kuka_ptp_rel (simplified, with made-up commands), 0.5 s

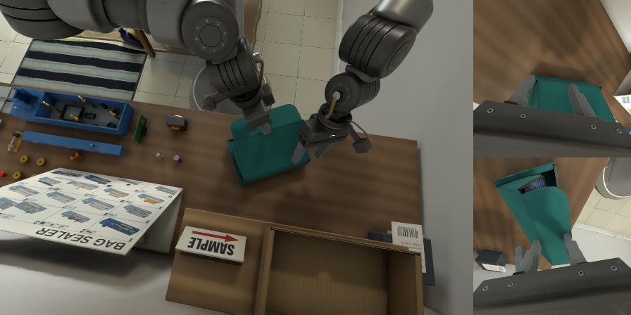R joints 110 11 -104 91 -60 15 81, 563 -1 952, 12 30 -95, -99 -5 -14, 44. L joints 107 17 -117 84 -48 6 -14, 668 98 901, 33 -25 -91, 4 -96 28, 64. Torso joints 640. Base. Camera 773 -104 1456, -26 3 -97, 23 97 -3

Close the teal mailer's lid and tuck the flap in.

R: PTP_REL {A1 -0.38, A2 0.01, A3 -0.12, A4 0.68, A5 0.36, A6 -1.57, A7 0.25}
L: PTP_REL {A1 -7.95, A2 -12.69, A3 -3.08, A4 -23.55, A5 0.34, A6 16.18, A7 -7.71}
